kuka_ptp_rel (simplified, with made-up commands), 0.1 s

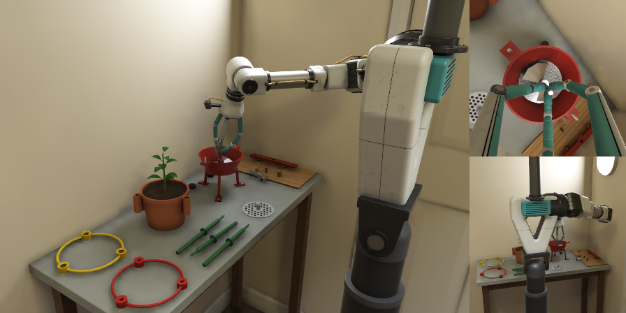R joints 61 58 -71 108 59 -81 121, 620 -332 971, 27 -5 -96, 28 -95 13, 5, tips 0 -9 198, 8 4 199, -7 5 199. Torso joints 466. Base. Camera -114 751 1488, 49 -78 -38, -84 -54 2

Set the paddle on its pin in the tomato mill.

GRIP(0.0)
